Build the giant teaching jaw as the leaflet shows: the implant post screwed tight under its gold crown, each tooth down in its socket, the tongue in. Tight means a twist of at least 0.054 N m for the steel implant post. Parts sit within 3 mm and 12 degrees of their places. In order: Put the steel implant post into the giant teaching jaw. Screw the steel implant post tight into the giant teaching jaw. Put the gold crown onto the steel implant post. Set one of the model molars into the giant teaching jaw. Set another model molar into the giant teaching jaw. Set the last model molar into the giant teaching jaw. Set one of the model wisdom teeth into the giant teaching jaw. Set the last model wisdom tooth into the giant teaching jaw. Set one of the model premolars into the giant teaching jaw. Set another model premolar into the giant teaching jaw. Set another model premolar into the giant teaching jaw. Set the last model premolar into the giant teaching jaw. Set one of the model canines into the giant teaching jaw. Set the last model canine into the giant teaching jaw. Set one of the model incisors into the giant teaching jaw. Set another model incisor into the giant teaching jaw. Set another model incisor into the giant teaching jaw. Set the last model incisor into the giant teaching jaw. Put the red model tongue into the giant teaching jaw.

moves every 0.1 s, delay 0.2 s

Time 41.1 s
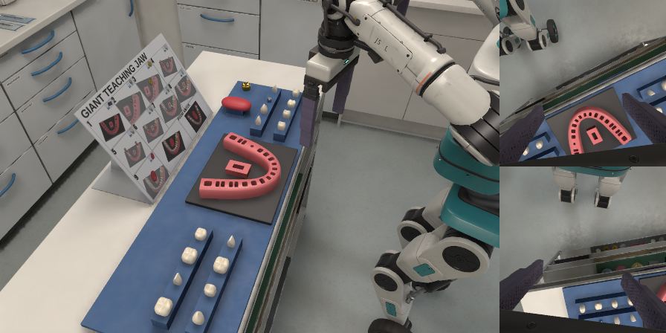C545 R591627498500600500441500419128e643590544 L538630411500600500441500419128e584586356

hold
B500500502
B500500507
B500500515
B500500523
L500500499 B500500530
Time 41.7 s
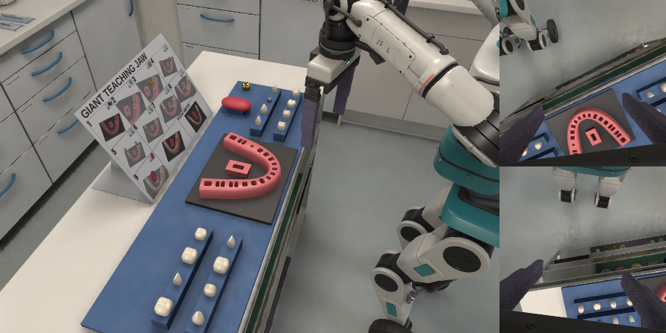C545 R590627496500600500443500418128e640590544 L539630408500600500443500418128e587586355

B500500537
R500500499 B500500543
L500500499 B500500549
B500500555
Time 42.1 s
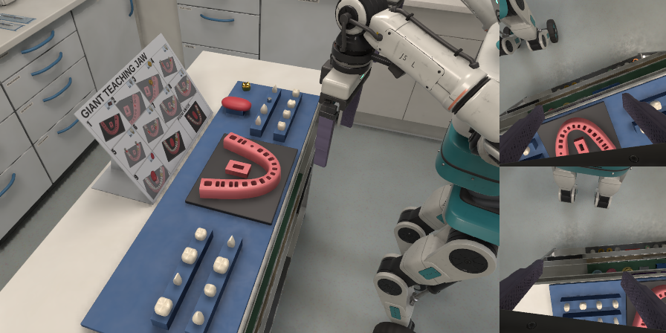C545 R585627487500600500453500412128e630590540 L544630394500600500452500412128e597586346

B500500561
B500500566
L501500499 B500500570
B500500573
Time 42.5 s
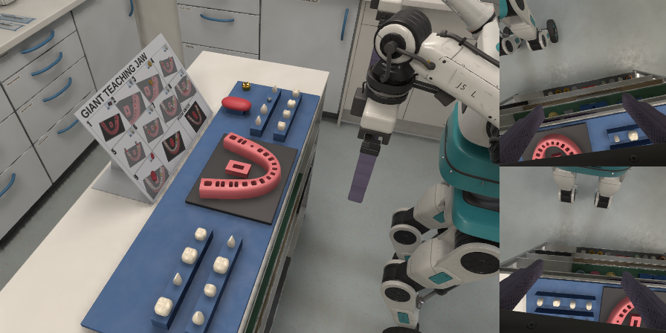C545 R579627471500600500470500405128e614590531 L556630371500600500469500405128e618586334

R500500499 B500500576
B500500579
B500500581
B500500582
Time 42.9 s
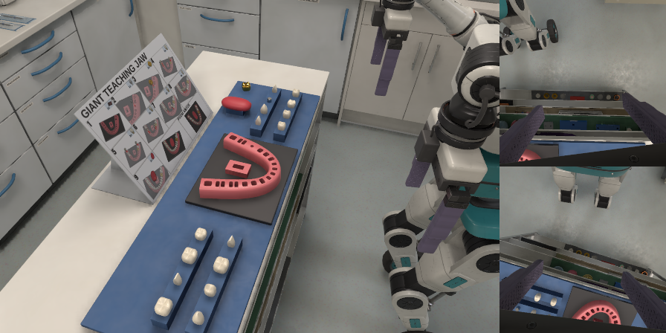C545 R576627449500600500493500400128e596590515 L578630347500600500492500400128e646586325

B500500582
B500500581
B500500581
B500500579
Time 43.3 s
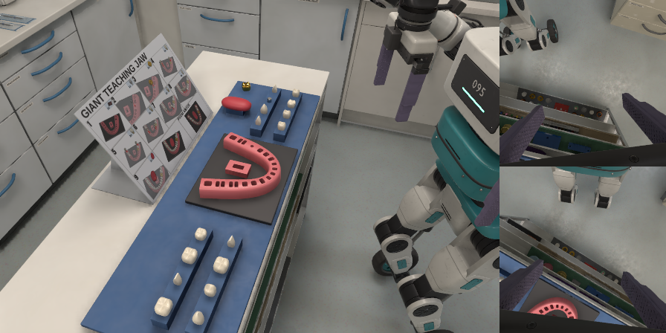C545 R579627426500600500518500402128e581590494 L606630327500600500518500402128e677586323

B500500577
B500500574
B500500570
B500500566
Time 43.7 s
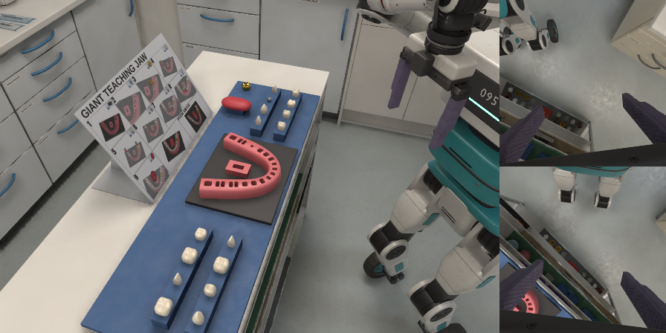C545 R587627405500600500541500409128e573590472 L637630315500600500541500409128e707586328

B500500562
B500500556
L499500500 B500500550
R499500501 B500500544
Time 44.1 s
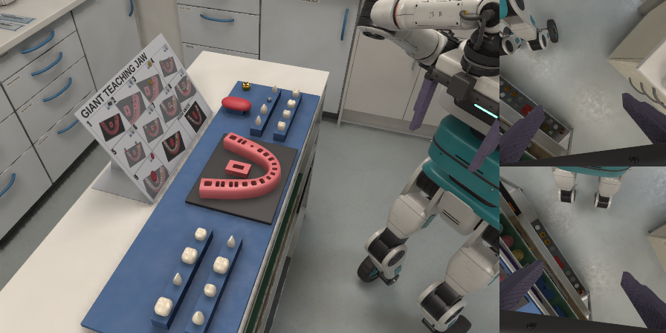C545 R597627390500600500558500418128e570590453 L663630311500600500557500418128e729586338

B500500538
B500500531
B500500524
L499500500 B500500516
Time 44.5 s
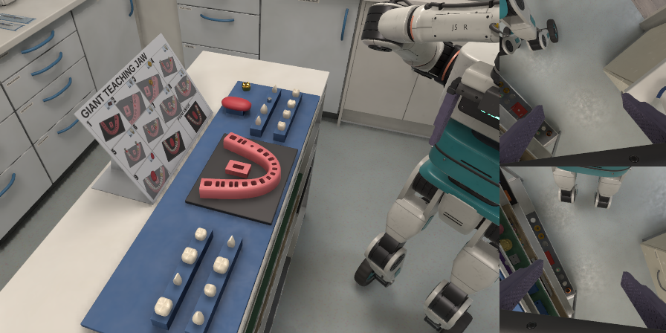C545 R604627382500600500567500426128e570590441 L679630311500600500567500426128e742586346

R499500500 L498500500 B500500509
B501500501
B504500492
B509500481
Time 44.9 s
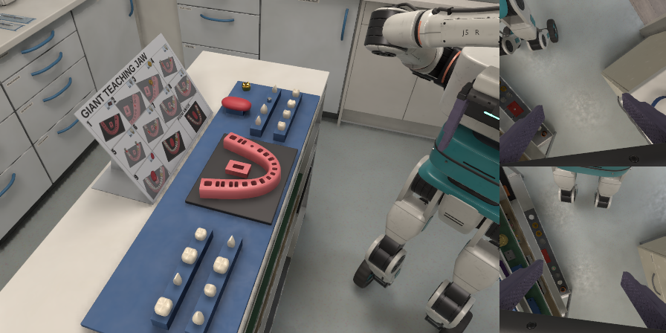C545 R606627380500600500569500428128e570590438 L682630312500600500569500428128e744586348

B514500471
R498500500 B518499462
L499500500 B522499454
B526499446
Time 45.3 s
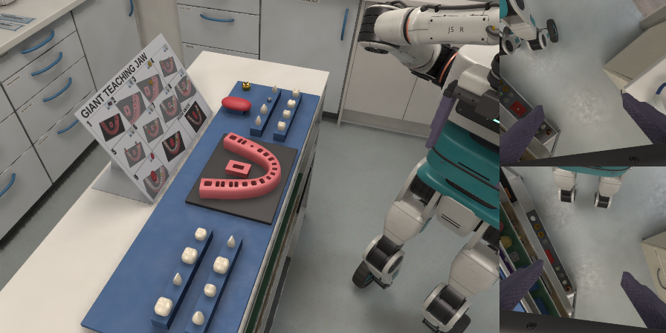C545 R596627381500600500563500422128e565590443 L667630307500600500563500422128e731586338

L498500500 B530498439
R499501500 B533498433
B535498428
B536498425
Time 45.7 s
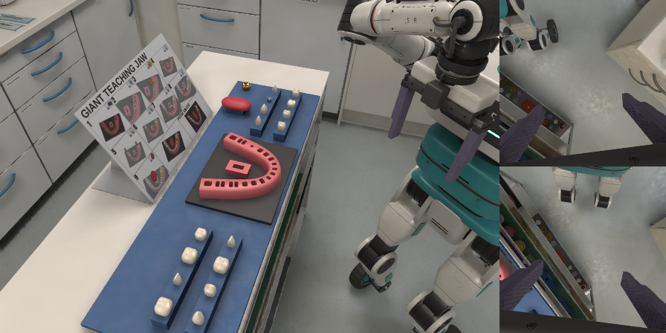C545 R575627388500600500548500412128e556590454 L631630302500600500547500412128e700586321

B537497422
B537497421
B537497422
B537497424
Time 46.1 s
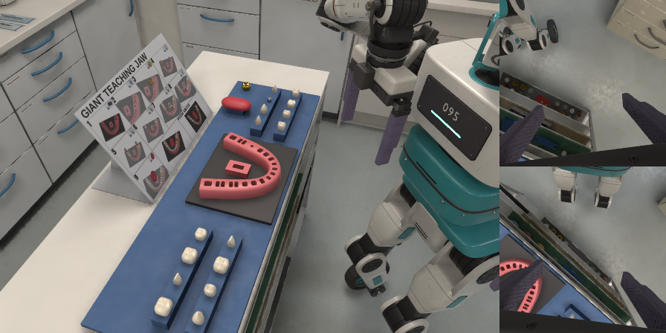C545 R551627402500600500525500403128e547590471 L584630306500600500525500403128e656586307

B536497426
B533498430
B530499436
B528499443
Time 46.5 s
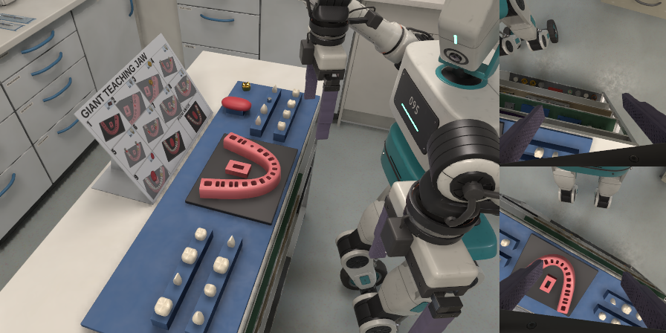C545 R530628421500600500503500400128e543590489 L541630320500600500502500400128e611585305

B524499450
B520499458
B516499467
L502500499 B511500477
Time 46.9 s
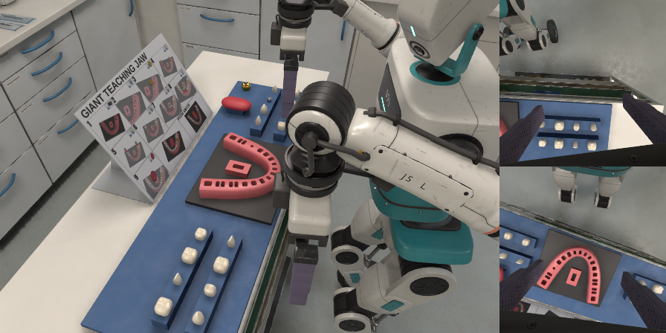C545 R519628437500600499487500401128e543590502 L514630335500600500487500401128e581585309

B506500487
R501499498 L502500498
hold
hold
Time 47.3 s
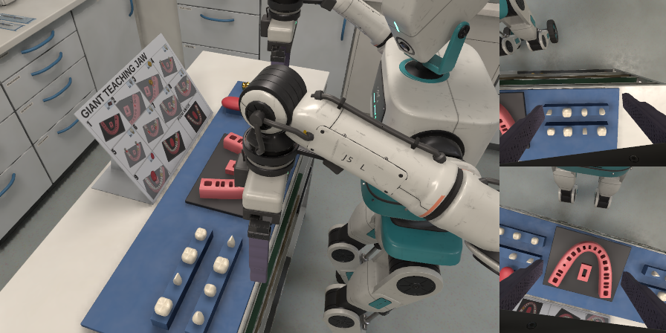C545 R517627441500600500482500402128e543590505 L507631340500600500482500402128e572586311

hold
hold
hold
L500500499
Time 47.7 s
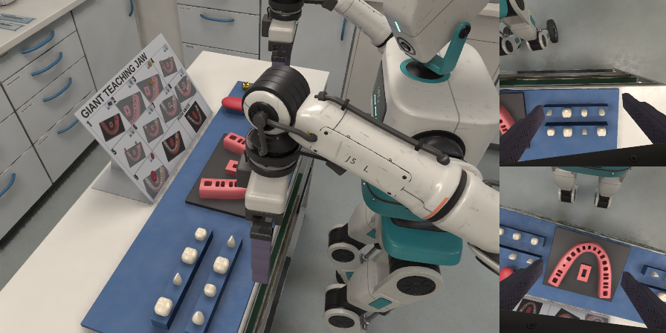C545 R517627441500600500482500402128e543590505 L507630340500600500482500402128e573586311

L501501496501498500500
L501503493503497501500
L501504491504496501500e507509493
L501505489504495501500e508510492
L501507488505495502500e508514490
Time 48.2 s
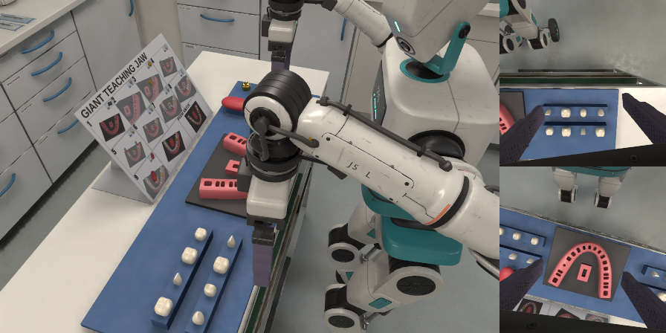C545 R517627441500600500482500402128e543590505 L508631337499600503485503401128e575589308

L501510487506494502500e508519488
L501513487507494501500e507522488
L500515488508494501500e506524488
L498517490509494501500e504527488
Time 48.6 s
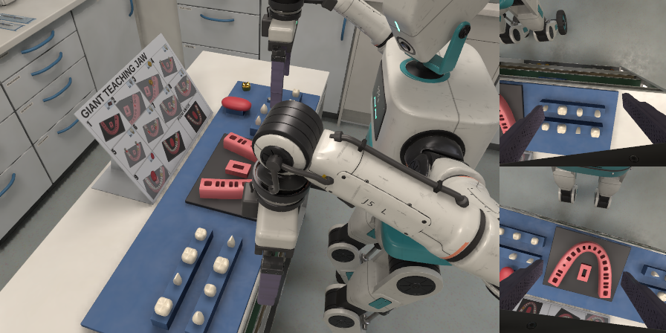C545 R517627441500600500482500402128e543590505 L508635332496599511494511401128e578597303

L496520494509495500500
L494522498509496500500
L491523503510497500500e494534492
L489523509510498499500e489535494
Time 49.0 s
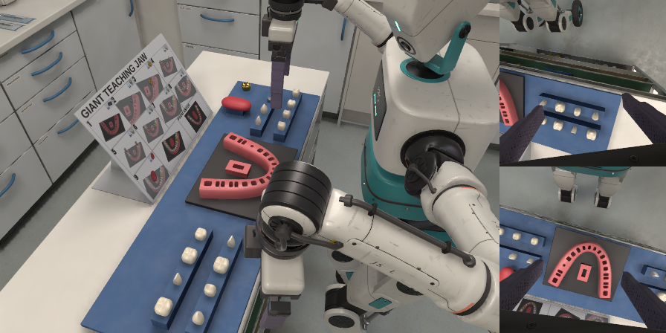C545 R517627441500600500482500402128e543590505 L507643328493597525502525403128e579610298

L487522515509500499500e483532497
L484521521507502499500e479530500
L482518527506504500500e474527503
Re500500500 L481515532505505500500e471524506
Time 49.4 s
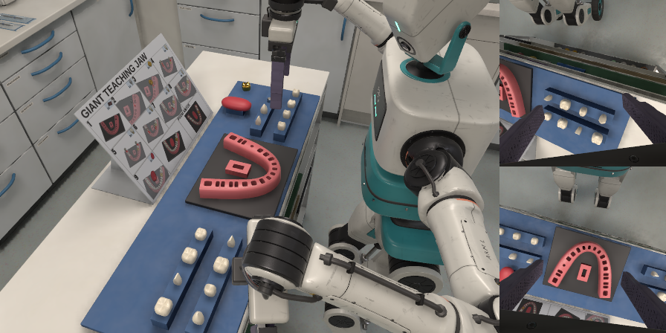C545 R517627441500600500482500402128e543590505 L502653333494592539503539408128e572624297

L480511534504506500500e469518508
L481509533501507500500e468511510
L484511528498508499500e470505511
L486509522495509500500e472500512
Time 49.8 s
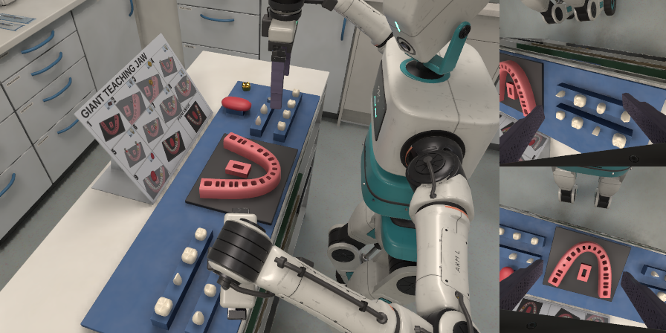C545 R517627441500600500482500402128e543590505 L493659347498589546496545411128e558633301

L487507518493509501500e474495512
Re500500499 L488505516491508501500e476491513
Re500500499 L488502514490507501500e477488514
L488499512490507502500e480487514
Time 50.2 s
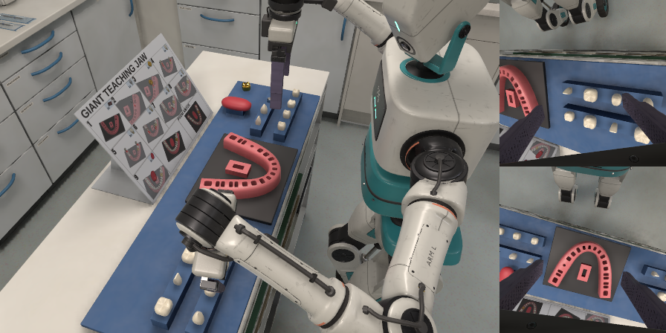C545 R517627441500600500482500402128e543590505 L487663357504593537484538409128e546631307

L489497509490506503500e483485513
L490496506489505503500e486483512
L490494503489505503500e487484512
L491493501490504502500e491484510
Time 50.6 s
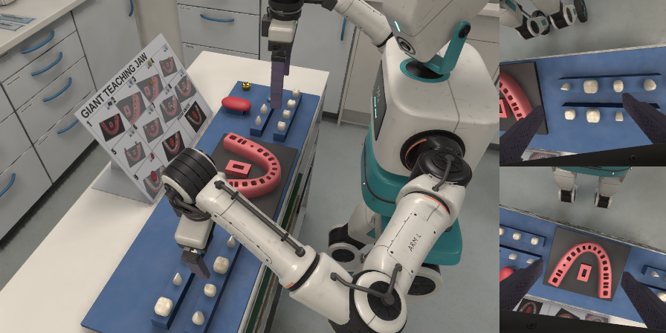C545 R517627441500600500482500402128e543590505 L482662362504598522474522406128e538624313

L493494500492503502500e494485508
L494494499493502503500e495487507
L495494499494501502500e496489506
L496495499495501502500e497491505
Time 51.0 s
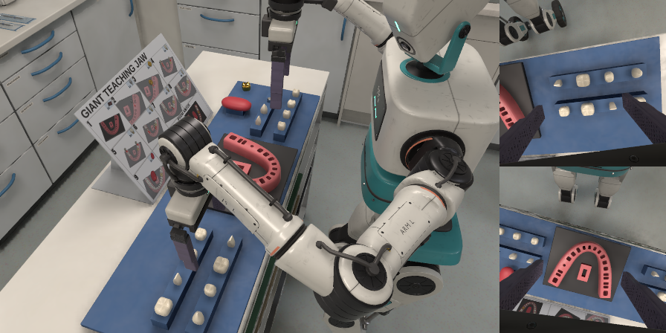C545 R517627441500600500482500402128e543590505 L478660362502600507468507406128e534618317

L497496499497501501500
hold
L499499500499500500500
L500500500
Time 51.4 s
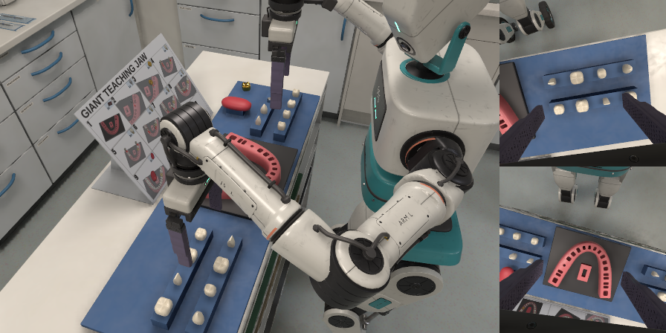C545 R517627441500600500482500402128e543590505 L477658362500600501466501406128e533615319

hold
hold
hold
R500502505500498500460
R500505512500494500460e504498514
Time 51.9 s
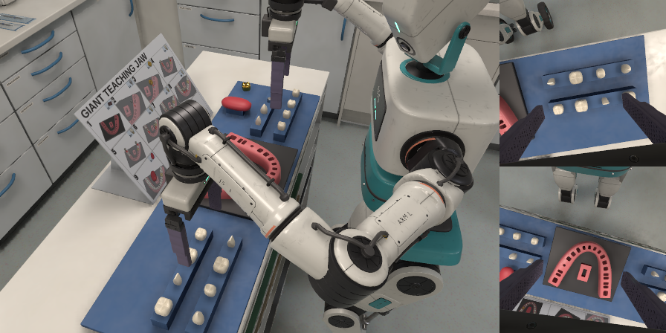C545 R517627441500600500482500402128e543590505 L477658362500600500466500406128e533615319

R499516529500484500460e511496532
R498529546500475500500e517500548
R498539559500469499460e516517558
R498544566500465499460e514534560
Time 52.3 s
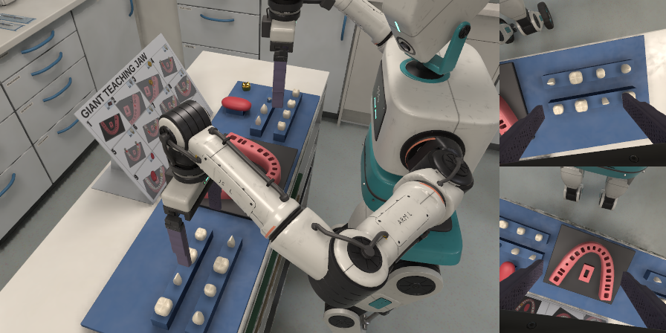C545 R517633450500600500500500400107e547590518 L477658362500600500466500406128e533615319

R498546568500463500460e518541558
R498545569501463500460e525540553
R498545569501463500460e530540547
R498546568501463500473e533538540
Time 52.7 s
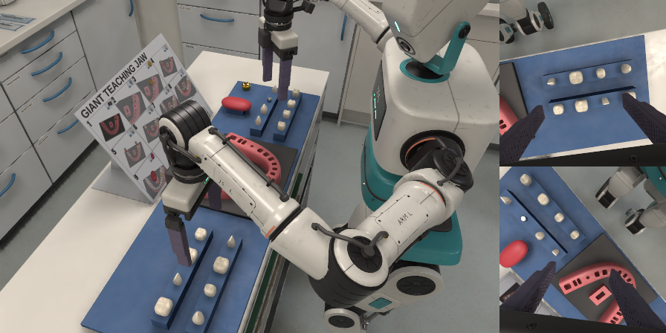C545 R516652479500600499551499414067e556606544 L477658362500600500466500406128e533615319

R498546564501465500500e535532533
R498545558501468500500e533525525
R499544542501477500500
R499540525501487500500
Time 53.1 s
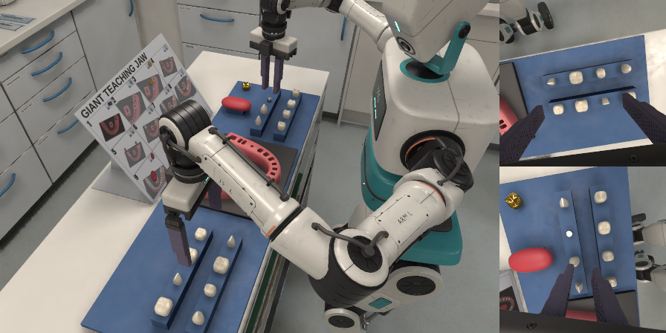C545 R515673508500600499588499453029e572621559 L477657362500600500466500406128e533615319

R499528511501494500500
R499515503
R500507499
R500502499
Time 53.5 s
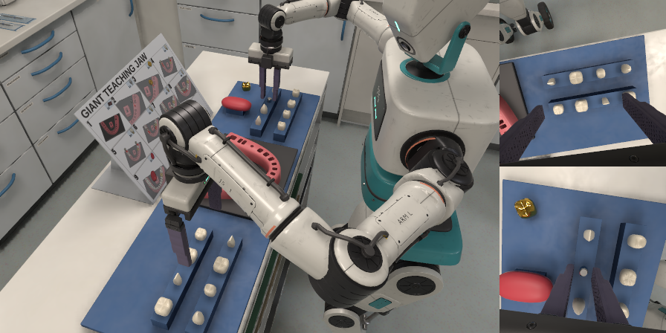C545 R515688518501600499595499469029e575627562 L477658362500600500466500406128e533615319

hold
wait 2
R501500500500500500478
hold
R501500500
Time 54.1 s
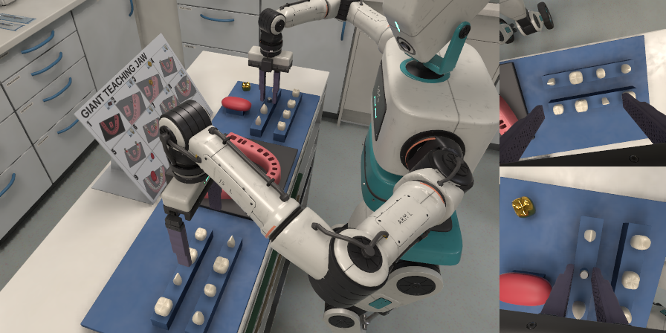C545 R515689518500600500595500469029e575627562 L477658362500600500466500406128e533615319

hold
hold
hold
hold
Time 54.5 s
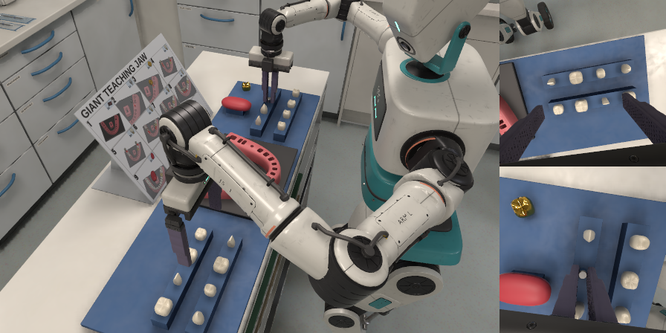C545 R515689518500600500595500469014e576627562 L477658362500600500466500406128e533615319

hold
R500494500
R500487500
R500475499500499500500
R499466497500497500500
R498471492500490500500
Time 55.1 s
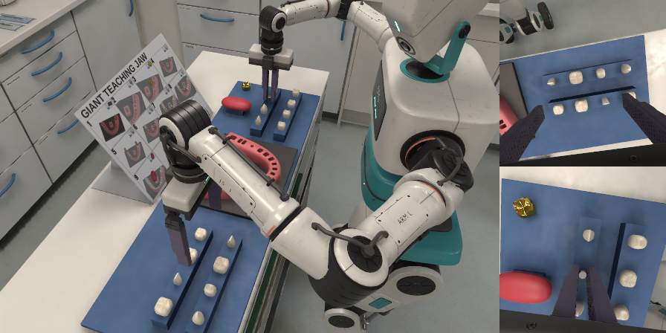C545 R515685518500600500595499469014e575625562 L477658362500600500466500406128e533615319

R496481485500483500500
R494491479501475500500e483493490
R493497473500469500500e481493488
R493500470500466500500
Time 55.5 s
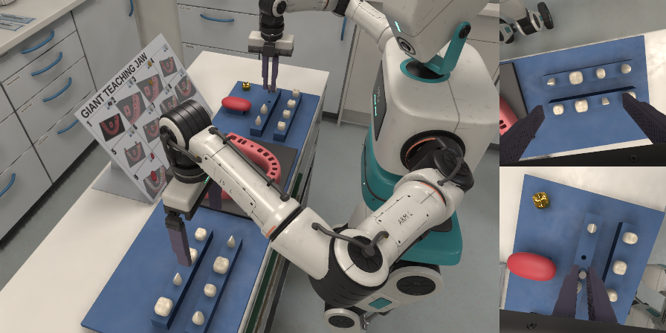C545 R514674513500600500599500488014e570621559 L477658362500600500466500406128e533615319

R492501470500465500500
R492501470500465500500
R492500470499465500500
R493500470499465500500
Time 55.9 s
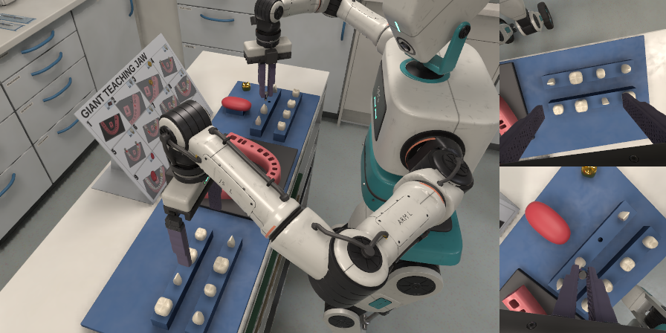C545 R511673500501600501592499540014e560620552 L477658362500600500466500406128e533615319

R493500470500465501500e481499482
R492500470500464501500e482497481
R492500470500464500500e482499480
R493500470500465500500e482499478
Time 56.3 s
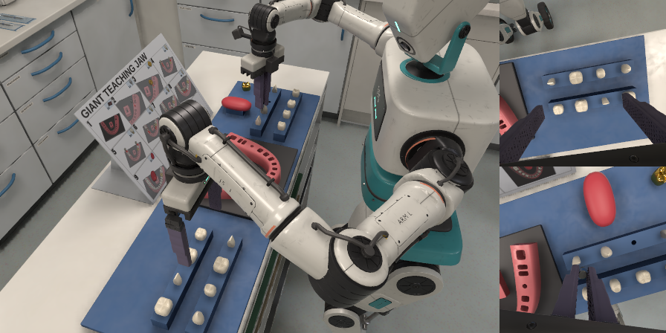C545 R508673487500600501558499582014e551620544 L477657362500600500466500406128e533615319

R493500470499465500500
R492500470499465500500
R492500470500465500500
R493500471500466501500
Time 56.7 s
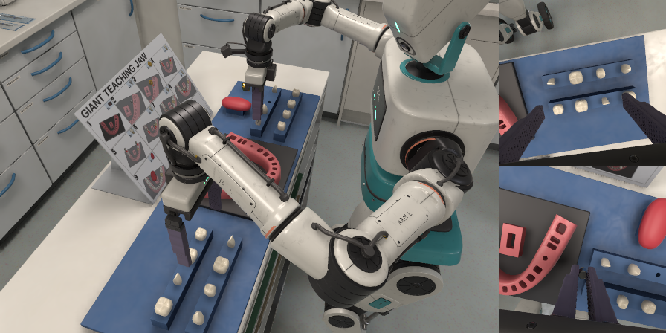C545 R504673473500600500507500600014e544620533 L477658362500600500466500406128e533615319

R493502473500468501500
R495508479500475500500e491500482
R496513486500483500500e495503490
R498512493499491500500
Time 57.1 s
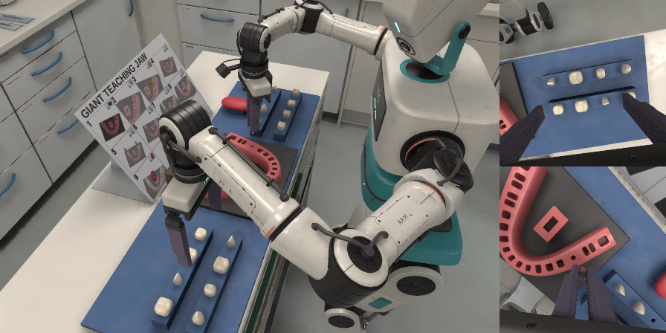C545 R501674461500600501458499591014e538621523 L477658362500600500466500406128e533615319

R499510497499497500500
hold
hold
hold
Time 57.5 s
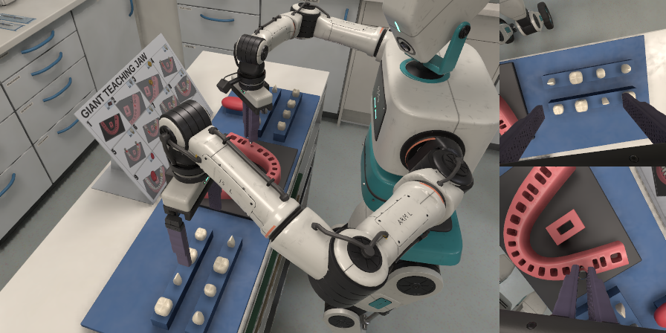C545 R500679458500600500448500585014e537623522 L477658362500600500466500406128e533615319

R501500501
R502502501
R503503500
R503504500
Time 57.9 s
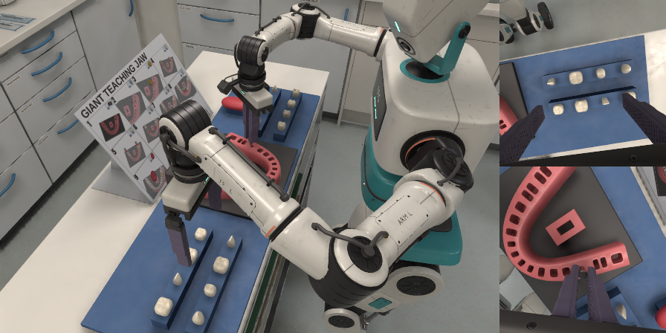C545 R501680458500600500448500585014e537623523 L477658362500600500466500406128e533615319

R502505500
R501506500
R500506500
R500506500
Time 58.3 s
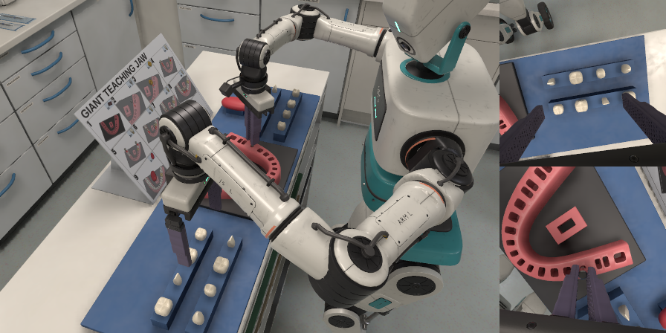C545 R502682458500600500448500585014e538624523 L477658362500600500466500406128e533615319

R501506500
R501505500
R500505500
R501505500
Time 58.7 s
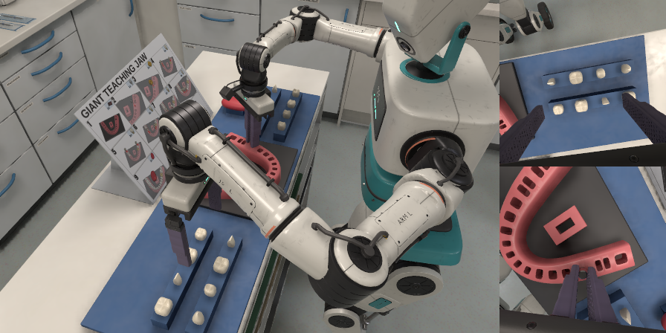C545 R501684458499600500448500585014e538626524 L477658362500600500466500406128e533615319

hold
R500500500
hold
hold
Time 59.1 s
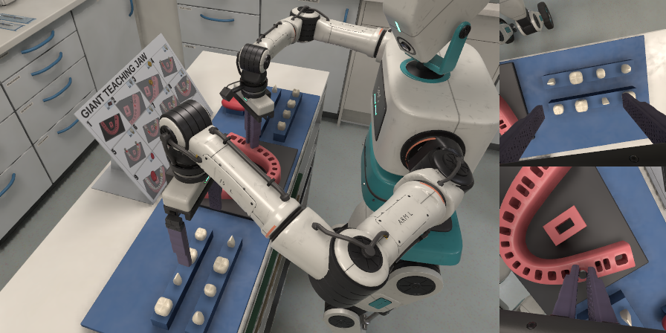C545 R501684458499600500448500585014e538626524 L477658362500600500466500406128e533615319

hold
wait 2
R501501499500508500500
R501501499500518500500
R501501499500532500500
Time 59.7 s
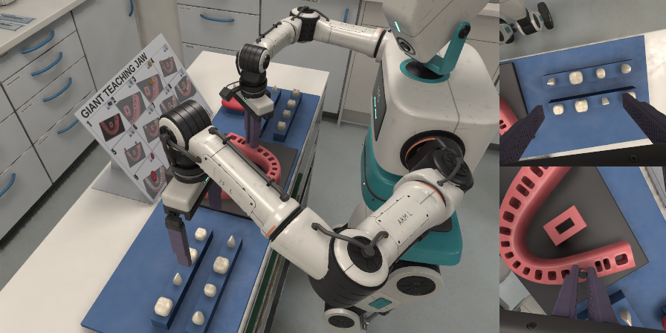C545 R501684458499600500452500588014e538626524 L477658362500600500466500406128e533615319

R501501499500544500500
R501501499500549500500e500497499
R501501499500551500500
R501501499500551500500
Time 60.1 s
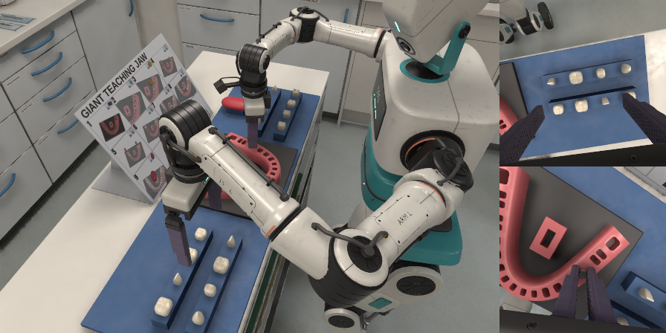C545 R501684458500600501510499600014e537625523 L477658362500600500466500406128e533615319

R501501500500551500500
R501501500500551501500e500497500
R501501500500550501500
R501501500499550500500
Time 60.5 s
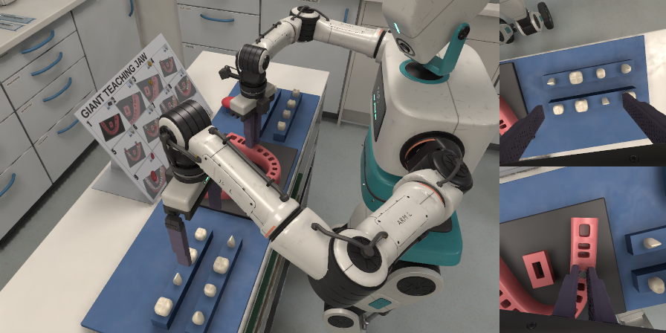C545 R501684458500600501577500564014e538625523 L477657362500600500466500406128e533615319

R501501500499550500500
R501501500500551500500e500496499
R501501500500551500500
R501501500500550500500
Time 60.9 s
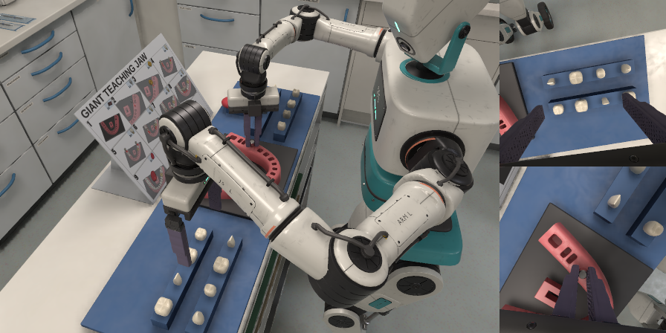C545 R501684458499600501600501492014e538624523 L477658362500600500466500406128e533615319

R501501500500550500500
R501501500500551500500e500498500
R501501500500551501500
R501501500500550501500
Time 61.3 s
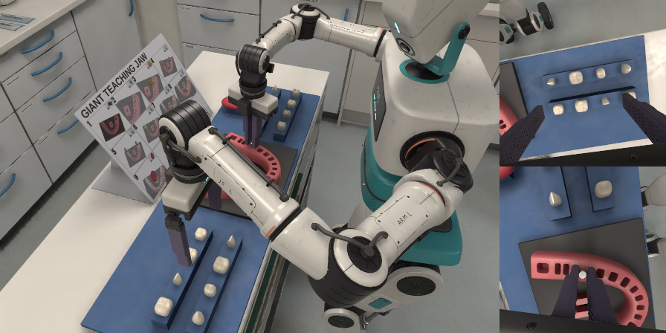C545 R501684458500600501566501425014e538623523 L477657362500600500466500406128e533615319

R502501500499550500500e501496501
R502501500499550500500
R502501499500550500500
R502501499500550500500
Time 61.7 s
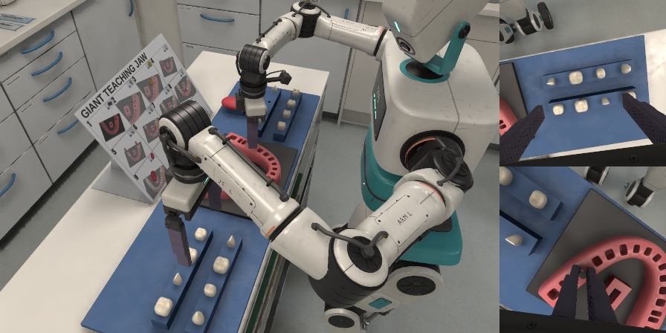C545 R501684458499600500495500400014e538622524 L477658362500600500466500406128e533615319

R502501499499551500500e500498500
R502501499499551500500
R501501499499550500500e500496499
R501501499499550500500
